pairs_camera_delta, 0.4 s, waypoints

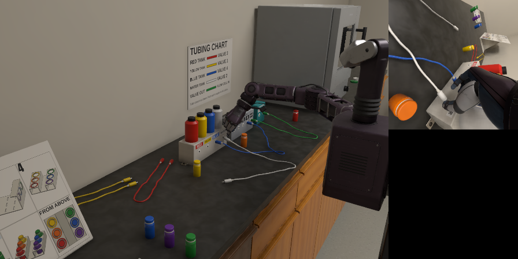R 158 10 1608, -29 70 65, -53 45 -72, 18, tips 13 18 105, 13 61 105, 6 37 62, -8 34 56, -18 33 50. Base. Camera 653, 1 -94 -35

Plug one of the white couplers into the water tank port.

position x=+0 y=+0 z=+0 grip=+13 thumb thumb_x=+0 thumb_y=-12 thumb_z=+1 index index_x=+2 index_y=+13 index_z=+1 middle middle_x=-1 middle_y=+2 middle_z=+17 ring ring_x=+0 ring_y=+0 ring_z=+0 little little_x=+0 little_y=+0 little_z=+0 | base forward=+0 left=+0 turn_left=+0.0
